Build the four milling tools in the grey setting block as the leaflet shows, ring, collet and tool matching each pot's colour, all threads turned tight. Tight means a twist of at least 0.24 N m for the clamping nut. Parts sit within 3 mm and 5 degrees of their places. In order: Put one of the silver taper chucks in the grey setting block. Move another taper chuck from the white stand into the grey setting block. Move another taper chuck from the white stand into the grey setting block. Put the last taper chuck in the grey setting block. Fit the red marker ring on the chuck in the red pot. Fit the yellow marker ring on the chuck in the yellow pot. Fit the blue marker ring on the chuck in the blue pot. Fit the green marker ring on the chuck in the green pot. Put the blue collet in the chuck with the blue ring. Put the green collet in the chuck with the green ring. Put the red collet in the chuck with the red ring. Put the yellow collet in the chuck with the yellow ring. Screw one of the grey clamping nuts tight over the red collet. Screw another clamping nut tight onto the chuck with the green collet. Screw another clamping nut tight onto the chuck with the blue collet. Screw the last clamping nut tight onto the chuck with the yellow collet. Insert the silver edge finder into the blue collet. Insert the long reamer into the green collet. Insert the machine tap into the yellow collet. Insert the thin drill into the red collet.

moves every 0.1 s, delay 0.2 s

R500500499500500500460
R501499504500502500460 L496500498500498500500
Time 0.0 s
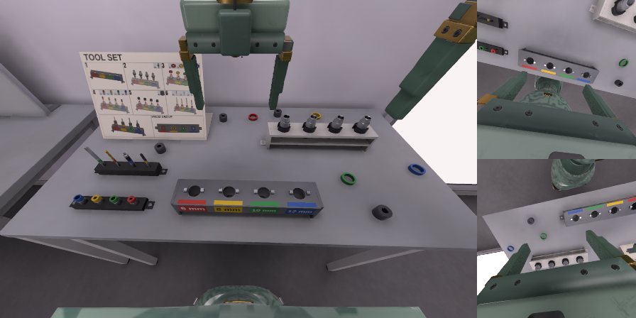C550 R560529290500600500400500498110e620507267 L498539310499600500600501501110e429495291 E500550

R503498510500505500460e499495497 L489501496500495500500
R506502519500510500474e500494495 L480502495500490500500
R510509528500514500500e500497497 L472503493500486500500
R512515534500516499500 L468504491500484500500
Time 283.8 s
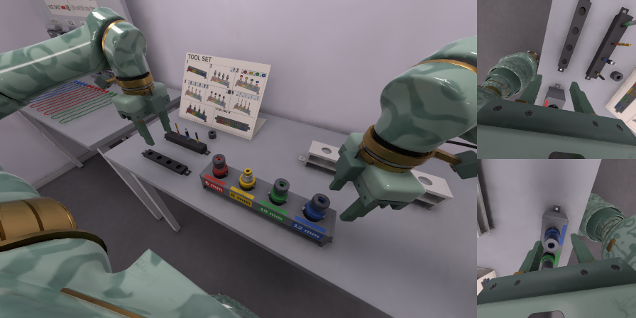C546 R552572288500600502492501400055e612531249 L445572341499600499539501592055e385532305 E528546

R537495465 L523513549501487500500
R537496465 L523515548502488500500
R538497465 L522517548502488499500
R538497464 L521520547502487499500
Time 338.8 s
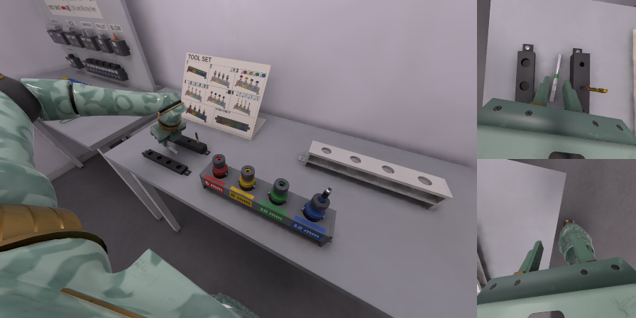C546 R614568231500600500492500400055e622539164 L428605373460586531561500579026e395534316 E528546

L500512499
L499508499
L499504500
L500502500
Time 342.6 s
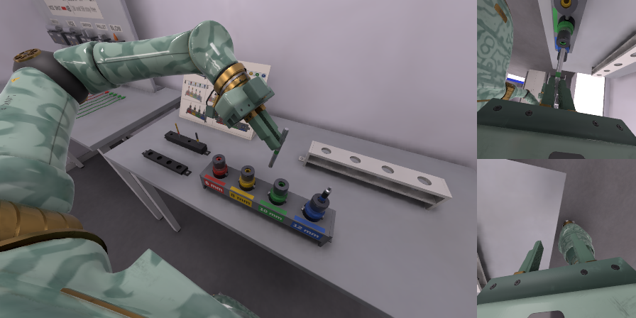C546 R614569232500600500492500400055e622539164 L521554308563560450563500578008e414529327 E528546

L503511497497500496500
hold
hold
hold
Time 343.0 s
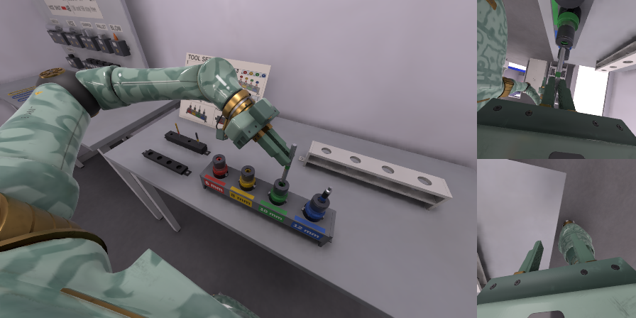C546 R614569232500600500492500400055e622539164 L525560305568550447562499578008e415536328 E528546

L499503499
L499506498
L499506498
L499505499
L500504500
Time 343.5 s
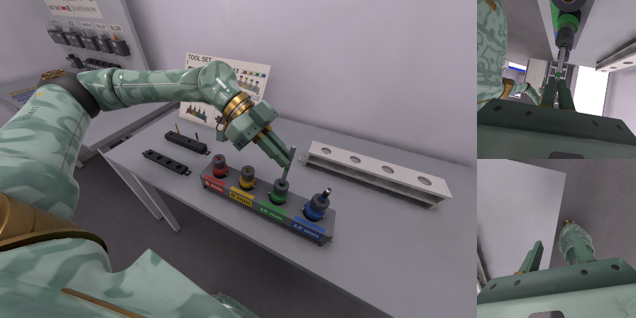C546 R614569232500600500492500400055e622539164 L525561305568550446562499578008e415537328 E528546

L500504500
L500503500
L499502499
hold
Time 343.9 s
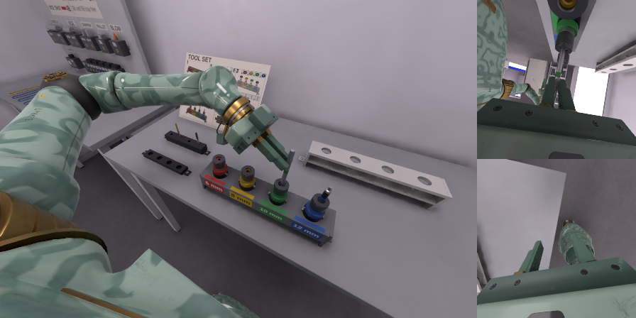C546 R614569232500600500492500400055e622539164 L525564305568550446562499578008e415538328 E528546

hold
hold
L500497499
L500494499
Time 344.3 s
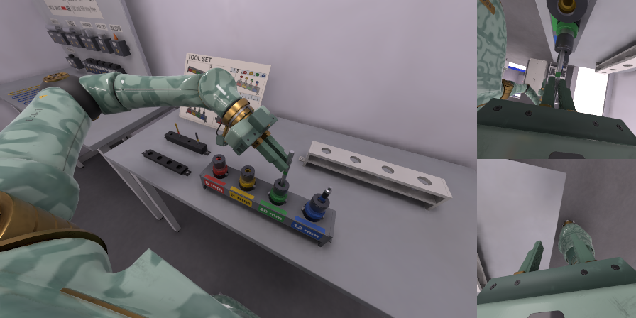C546 R614569232500600500492500400055e622539164 L525564305568550447562499579008e414539328 E528546

L500491500
L500490500
L500493500
hold
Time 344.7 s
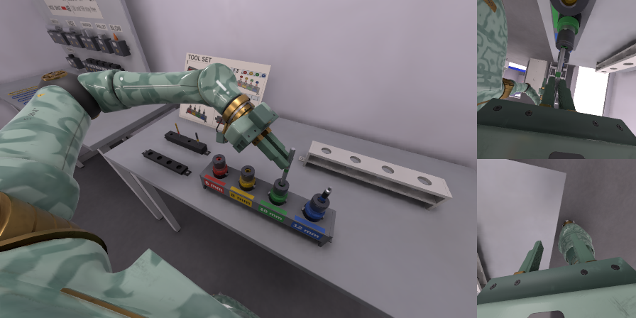C546 R614569232500600500492500400055e622539164 L525562305568550446562499578008e415538328 E528546

hold
hold
L499502500
L499504500
L500505500
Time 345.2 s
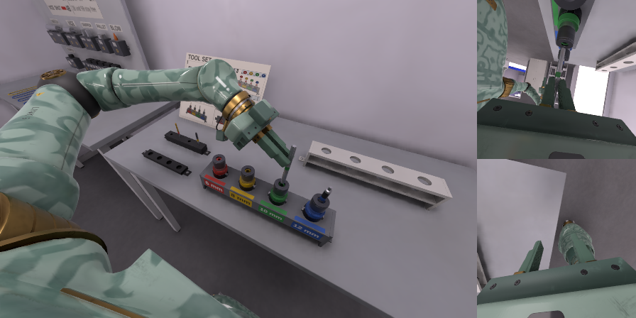C546 R614569232500600500492500400055e622539164 L525561305568550446562499578008e415537328 E528546

L500505499
L500505499
L500504500
L500503500e500497500
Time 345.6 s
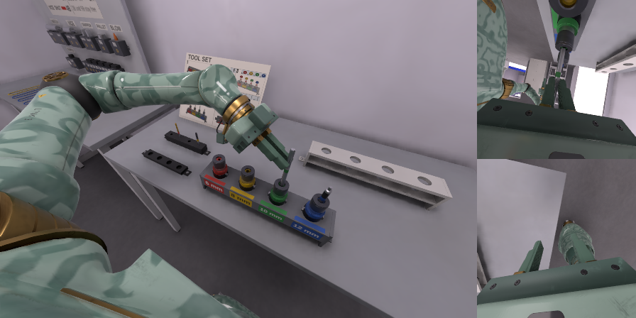C546 R614569232500600500492500400055e622539164 L525563305568550446562499578008e415538328 E528546

L500503500
hold
L499500499
hold
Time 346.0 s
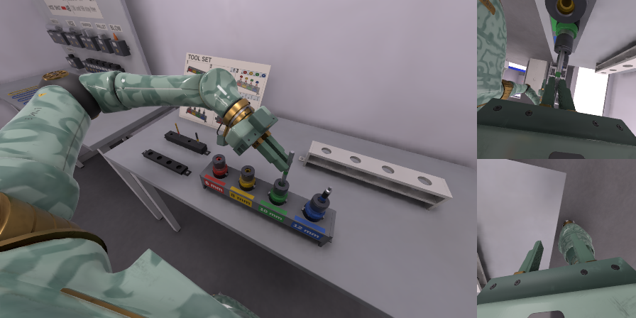C546 R614568231500600500492500400055e622539164 L525564305568550446562499578008e415538328 E528546

hold
L500503499
L500507499
L499511500
L499514500
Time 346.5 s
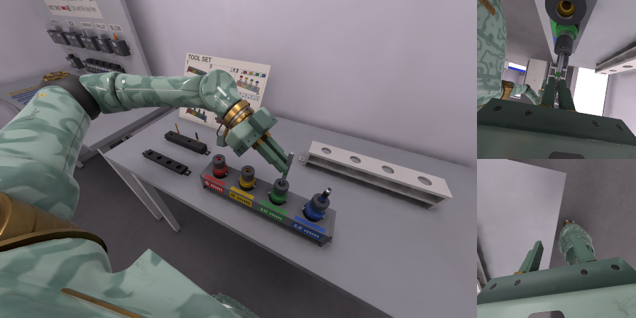C546 R614568231500600500492500400055e622539164 L525565305568550447562499578008e415538328 E528546

L500513499
L500511499
L500508499
L499505499
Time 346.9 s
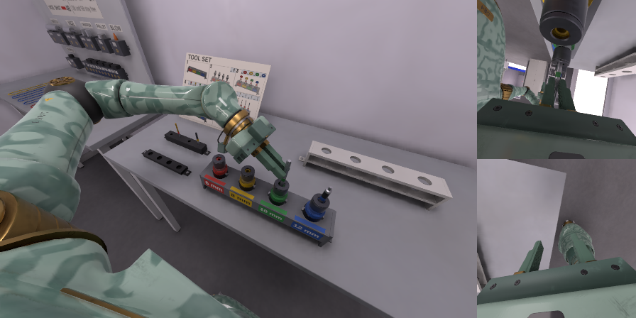C546 R614568231500600500492500400055e622539164 L525571305568550447562499578008e415540328 E528546

hold
hold
hold
L500500499500500501517
hold
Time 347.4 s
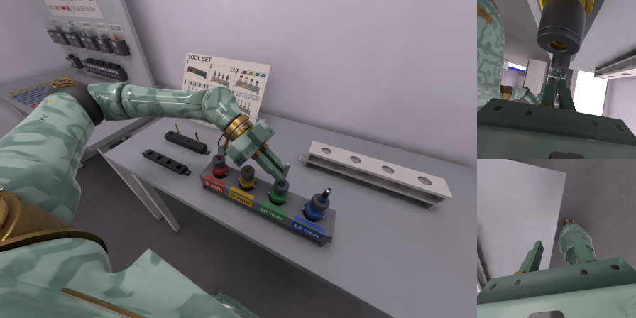C546 R614568231500600500492500400055e622539164 L525573305568550447562499579008e415542328 E528546

hold
hold
hold
hold
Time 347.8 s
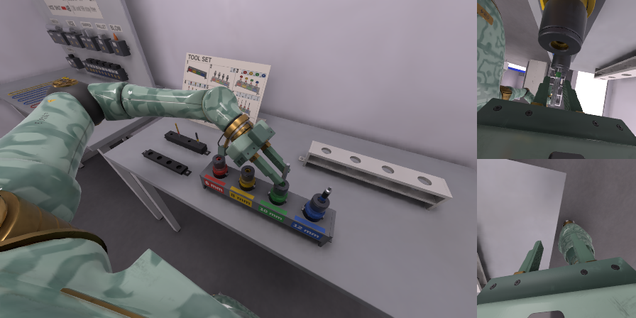C546 R614568231500600500492500400055e622539164 L525573305568551447562500579025e415541328 E528546

hold
L500490500
L500478500
L499465500
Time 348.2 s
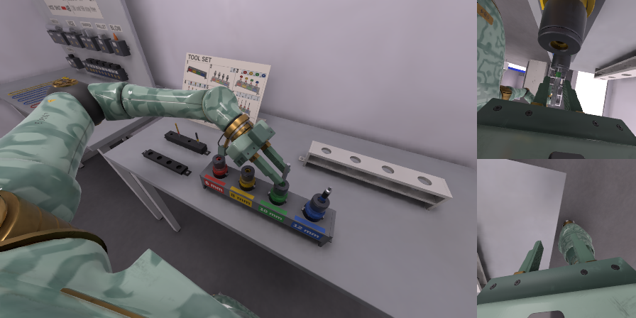C546 R614568231500600500492500400055e622539164 L525573305568550447562500579025e415541328 E528546

L497460502
L486468514504500505500
L474481527508500510500
L465496536510500512500e488482492
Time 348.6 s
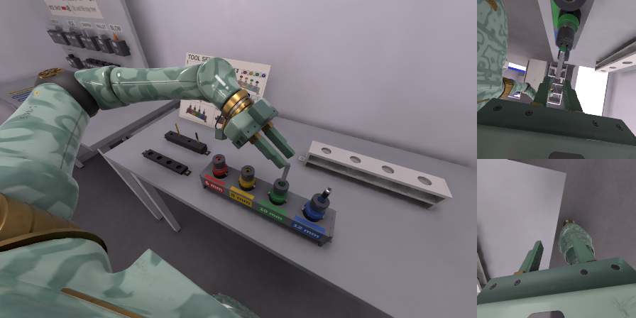C546 R614569231500600500492500400055e622539164 L523558306567552447562500579025e415536328 E528546

L461507539510501513500e488486492
L460513540510500514500e490489493
L461516540511500515500
L460518541512500515500
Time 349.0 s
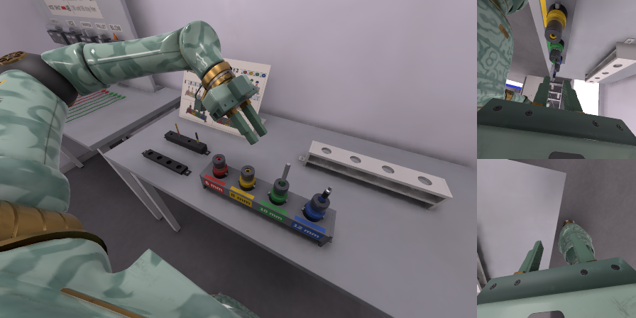C546 R614568231500600500492500400055e622539164 L509557321557569456562500578025e409529325 E528546

L461519540511500514500
L460520540511500514500
L460521540512501515500
L460521541512501515500
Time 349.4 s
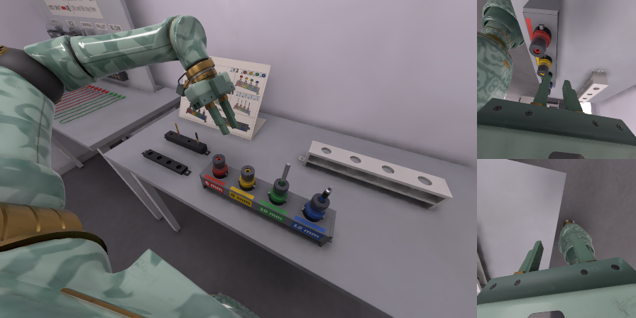C546 R614568231500600501492500400055e622539164 L492565338541585468562500579025e406527322 E528546

L460521540511500515500
L461522539511500515500e500494498
L461523539512500515500
L464523536511500514500
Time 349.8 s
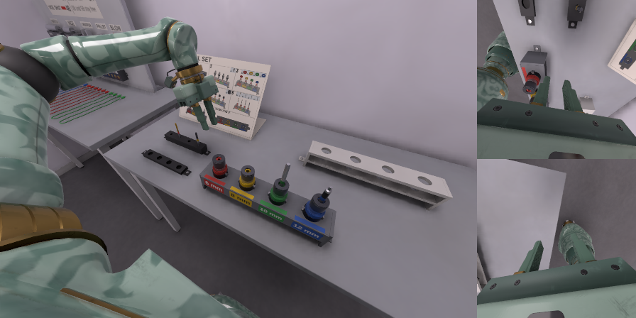C546 R614568231500600500492500400055e622539164 L475573355523596482562500579025e405526321 E528546

L468523531509500513500
L477520523508500510500
L486516514506500507500
L493509506
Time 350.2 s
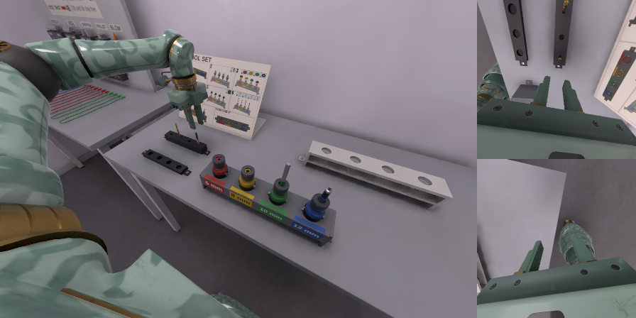C546 R614568231500600500492500400055e622539164 L461583369505600496562501579025e406525322 E528546

L497504502
hold
hold
L500507499
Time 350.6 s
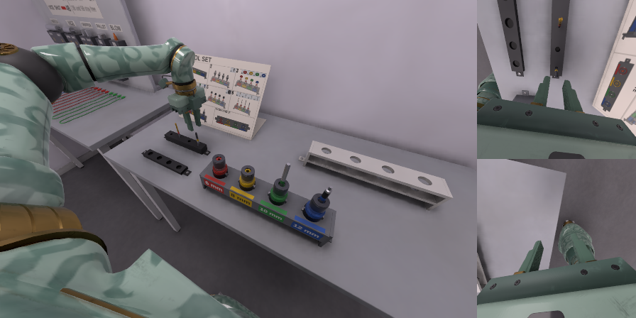C546 R614568231500600500492500400055e622539164 L459586372500600499561500579025e406526322 E528546

L500515499501501501500
L499521500
L499523500500500500500
L500521499
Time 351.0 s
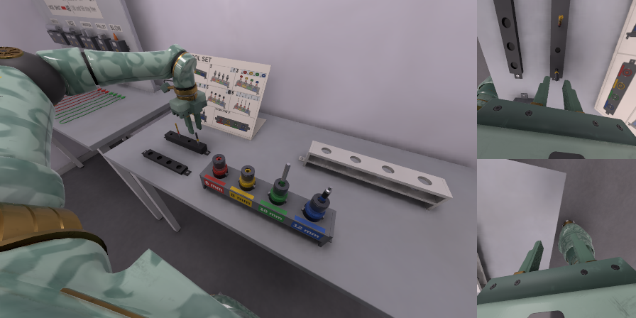C546 R614568231500600500492500400055e622539164 L459590372499600500562500578025e406527323 E528546

L500515499
L500509500
L499504500
hold
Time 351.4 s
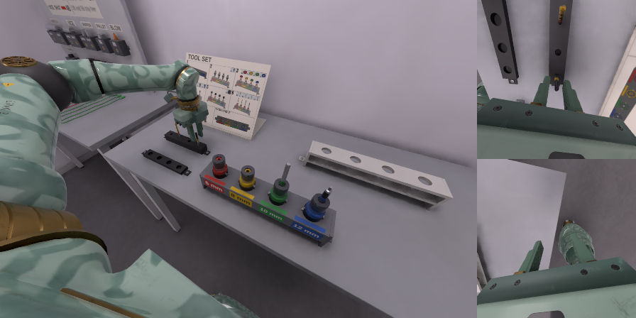C546 R614568231500600500492500400055e622539164 L459598372499600500562501578025e406531323 E528546

hold
L500500499500500500474
hold
hold
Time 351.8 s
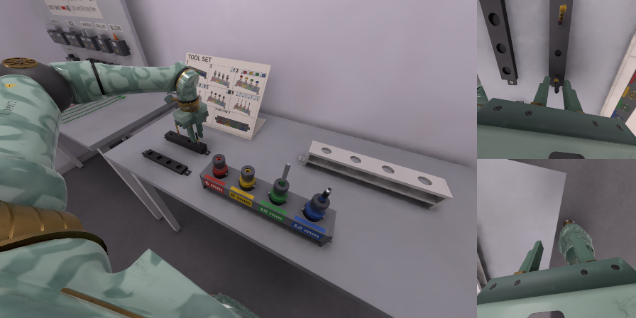C546 R614568231500600500492500400055e622539164 L459599372500600500562500578025e406531323 E528546

L500499500
hold
hold
hold
L500491500
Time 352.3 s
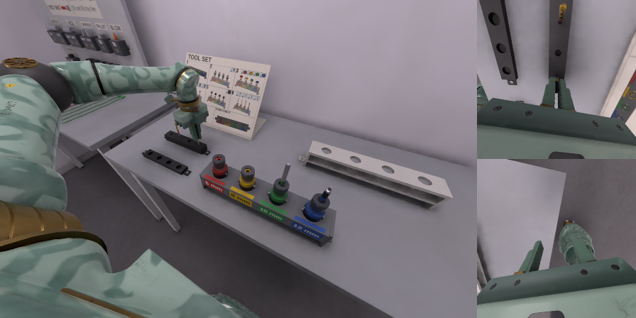C546 R614568231500600500492500400055e622539164 L459599372500600500562500578007e406531323 E528546

L500480499
L503469495500501500500
L507463490500502500500
L515463481500504500500
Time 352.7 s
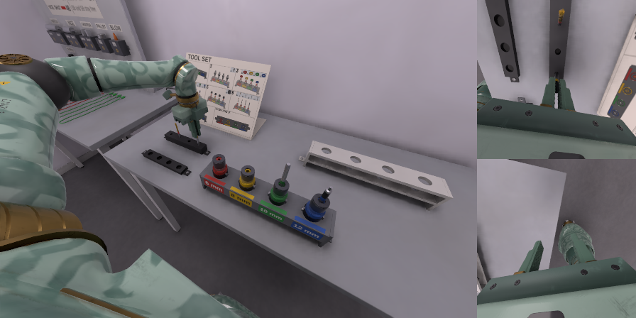C546 R614568231500600500492500400055e622539164 L459594372500600500562500578007e406530323 E528546

L522466473500505500500
L527470468499505500500
L528473465499505500500e508484500
L529475464499505500500e510482500
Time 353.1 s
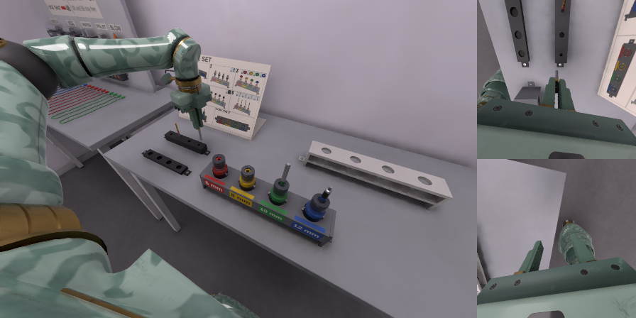C546 R614568231500600500492500400055e622539164 L466579363500600501567499575007e406524322 E528546

L529476463500505500500
L530478463500506500500
L530479463499506500500
L530481463499505500500
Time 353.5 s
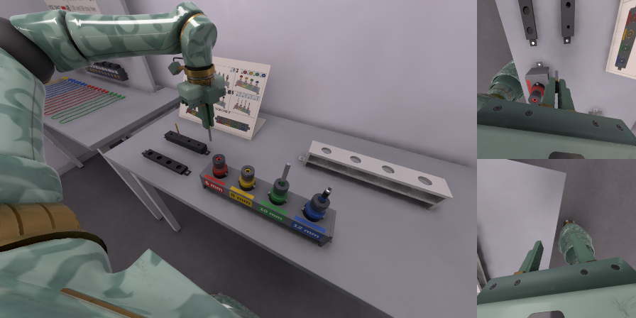C546 R614568231500600500492500400055e622539164 L478568348499600501572500570007e410517322 E528546

L531483462499505499500
L531485460499505499500
L531487461499505500500
L530491463500505500500
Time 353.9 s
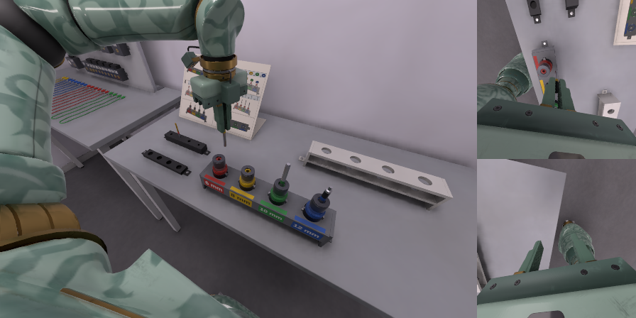C546 R614568231500600500492500400055e622539164 L491561332499600501577500564007e418511323 E528546

L526497467500505500500
L519504476499504499500
L511509486
L504507494
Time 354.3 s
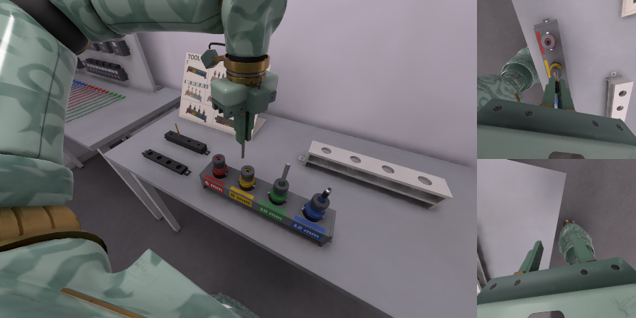C546 R614568231500600500492500400055e622539164 L503558318499600501582500558007e430507325 E528546

hold
hold
L501507500
L501514501
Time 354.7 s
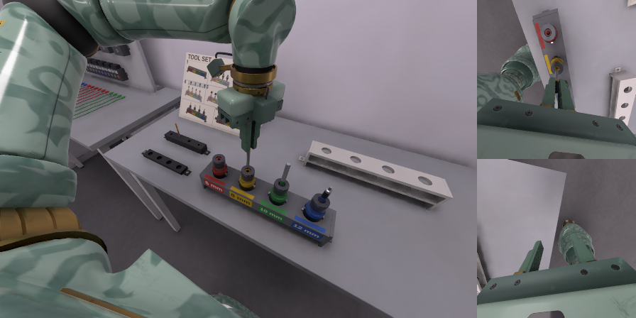C546 R614568231500600500492500400055e622539164 L505560315500600500582500557007e433508326 E528546

L500514500
L500510500
L500507499
L500507499
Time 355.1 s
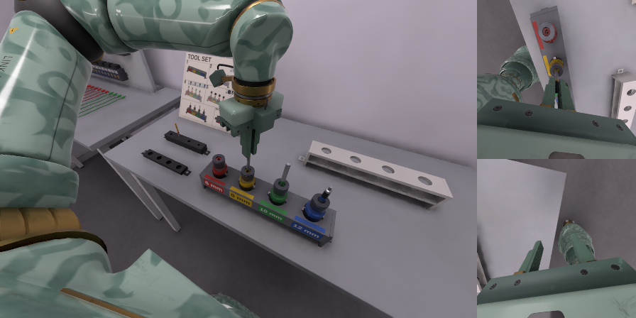C546 R614568231500600500492500400055e622539164 L505565316500600500582500557007e433510327 E528546

L499511500
L500516500
L500517499
L500516499
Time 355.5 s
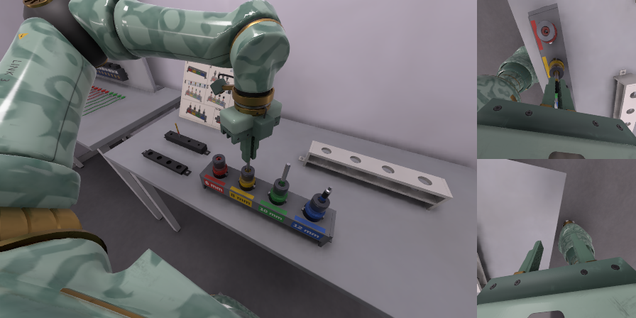C546 R614568231500600500492500400055e622539164 L505570316500600500582500557007e434512328 E528546

L499512499
L500506500
L500502500
hold
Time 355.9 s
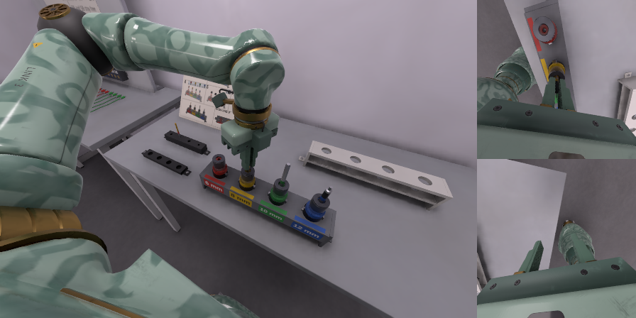C546 R614568231500600500492500400055e622539164 L505576316500600500582500557007e434515329 E528546

hold
L500501499500501500519
hold
L499501499500500500500
hold
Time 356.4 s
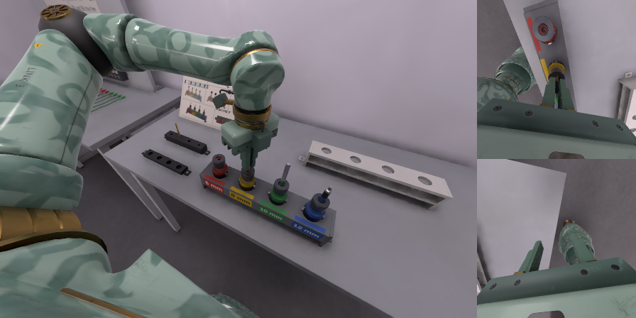C546 R614568231500600500492500400055e622539164 L505576316500600500582500557021e434516330 E528546

hold
L500499500
hold
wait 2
L500490500
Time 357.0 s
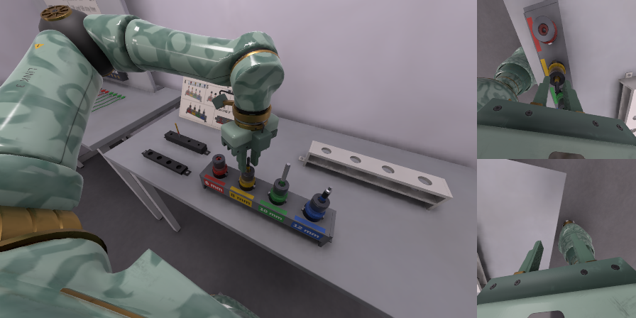C546 R614568231500600500492500400055e622539164 L505576316500600500582500557026e434516330 E528546

L499480501
L494471505500499500500
L486469513500498500500
L475479524500497500500
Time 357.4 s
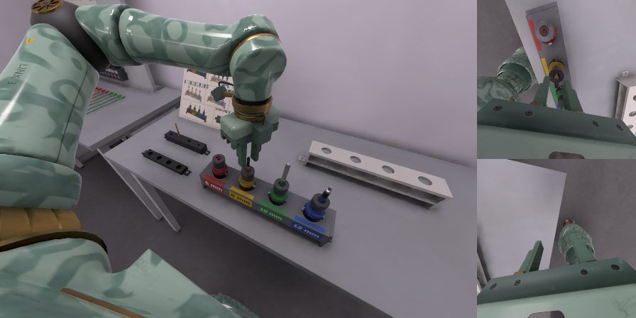C546 R614568231500600500492500400055e622539164 L504571316500600500582500557026e433514329 E528546

L466491534500496500500
L462500538500495501500
L461503539500495501500
L461506538500495501500
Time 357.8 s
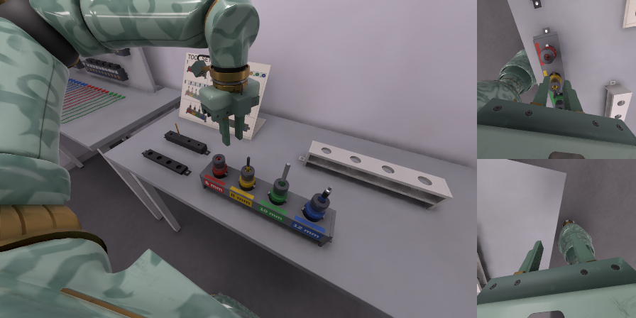C546 R614568231500600500492500400055e622539164 L493563327500600500579500561026e423512325 E528546

L461507538501495501500
L461509539501495501500e477506490
L461509539501496500500e480507491
L462510538501496500500
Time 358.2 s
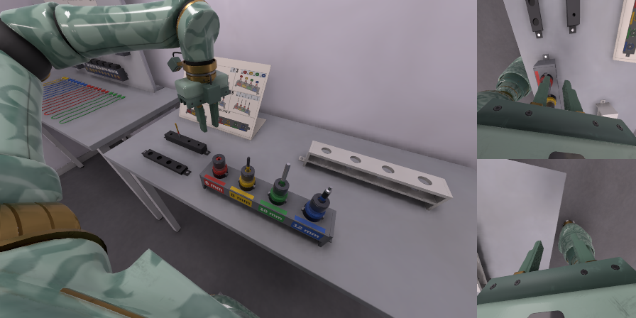C546 R614568231500600501492501400055e622539164 L477566344500600500575500567026e410516321 E528546

L462512538501495501500
L462513538501495501500
L462513538501495501500
L462514538500495501500
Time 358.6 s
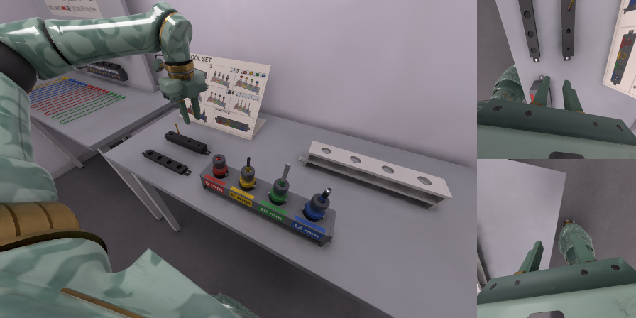C546 R614569232500600501492501400055e622539164 L461570360500600500570500571026e402520318 E528546

L462516537501495501500
L465517535501496501500
L470517530501496501500
L478515522501497501500
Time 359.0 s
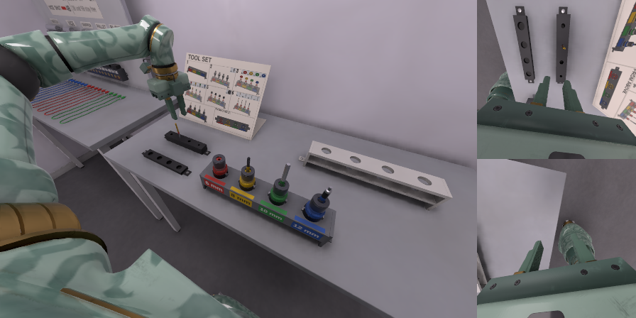C546 R614569231500600501492501400055e622539164 L445576375500600499565500576026e401523318 E528546

L486512514501498501500
L494507506
hold
L500500500
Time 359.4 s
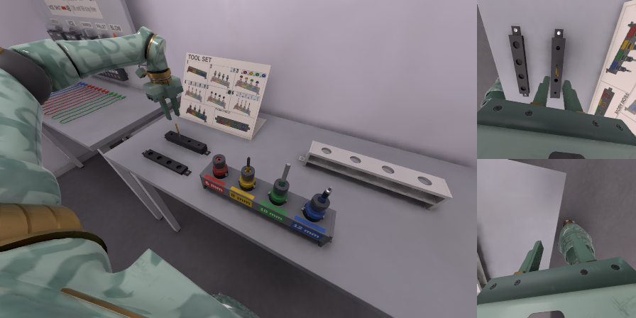C546 R614569231500600500492500400055e622539164 L437582384500600499562501579026e402526320 E528546

hold
L500501500
L500509500
L500519499
L499527500
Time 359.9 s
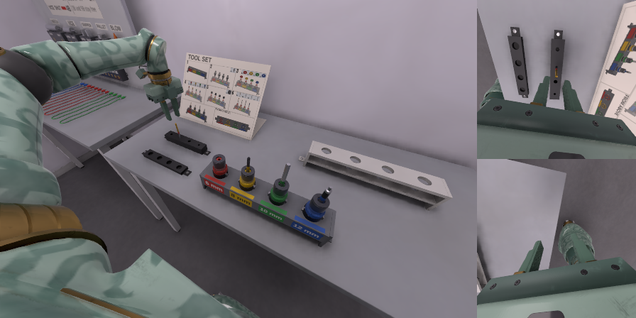C546 R614569231500600500492500400055e622539164 L437583384499600500562501579026e402526320 E528546

L499529500
L500525500
L500519499501500499500
L500511500
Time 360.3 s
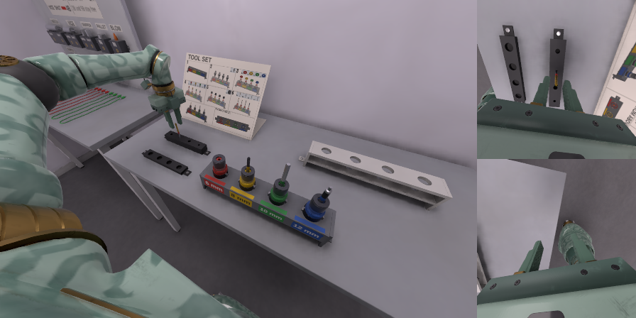C546 R614569231500600500492500400055e622539164 L437592384499600500562501579026e402530321 E528546

L499506500
hold
L500500499
L500499499500500500474
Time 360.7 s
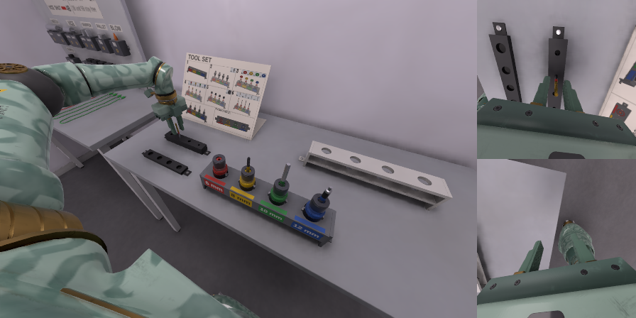C546 R614568231500600500492500400055e622539164 L437599384500600500562500579026e402533321 E528546

hold
hold
hold
hold
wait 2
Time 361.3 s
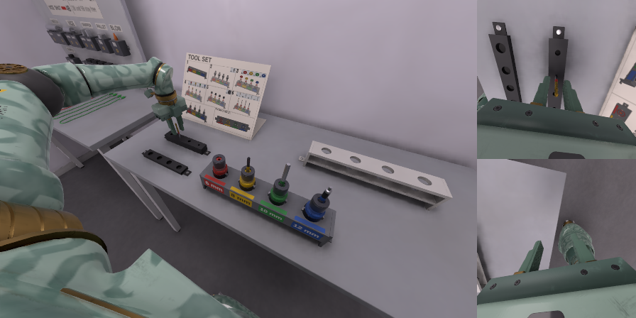C546 R614569231500600500492500400055e622539164 L437599384500600500562500579026e402533321 E528546

hold
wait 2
L500491500
L500481499
L503470495500501500500
